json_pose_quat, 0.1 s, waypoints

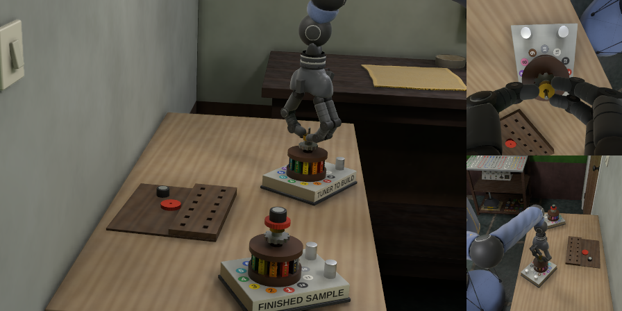R 648 -196 132, 0 0 -100, -74 67 0, 16, tips 0 -19 158, 15 20 161, -15 19 160. Base. Camera 789 1602 718, 2 -94 -33, -100 -3 4
{"arm": {"position": [0.648, -0.196, 0.132], "rotation": [0.001, 0.406, -0.914, -0.001], "gripper": 0.016, "thumb": [0.000, -0.019, 0.158], "index": [0.015, 0.020, 0.161], "middle": [-0.015, 0.019, 0.160]}, "base": [0.000, 0.000, 0.000]}

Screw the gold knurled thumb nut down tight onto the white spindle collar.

{"arm": {"position": [0.647, -0.198, 0.132], "rotation": [0.001, 0.207, -0.978, -0.002], "gripper": 0.002, "thumb": [0.000, -0.013, 0.155], "index": [0.015, 0.012, 0.157], "middle": [-0.015, 0.013, 0.157]}, "base": [0.000, 0.001, 0.000]}
